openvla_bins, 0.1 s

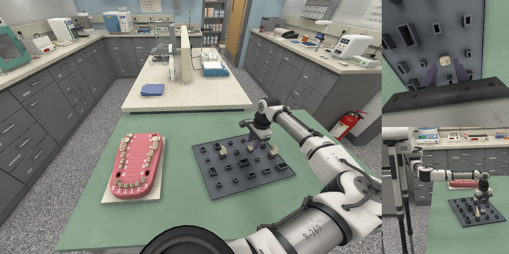R 306 82 719, 0 74 67, -27 -65 71, 40. Base. Head -3 42. Camera 606, 0 -74 -67

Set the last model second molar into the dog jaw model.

128 132 131 128 128 128 92 128 128 128 128 128
